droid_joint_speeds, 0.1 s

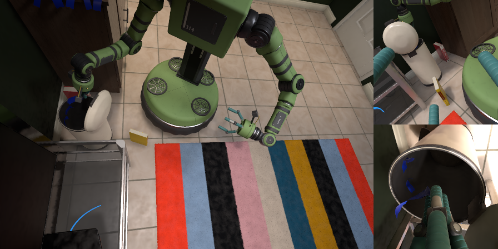R joints 11 16 13 98 4 -102 111, 446 -403 438, 14 -18 -97, -80 56 -22, 3. L joints -10 61 -16 84 -34 91 -114, 295 261 550, -9 -99 -7, -100 8 5, 102. Torso joints 403. Camera 785 84 1318, -44 3 -90, -36 91 21

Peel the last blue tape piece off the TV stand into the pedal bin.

[0.00, 0.00, 0.00, 0.00, 0.00, 0.00, 0.00, 1.00, 0.00, 0.00, 0.00, 0.00, 0.00, 0.00, 0.00, 0.00, 0.000]
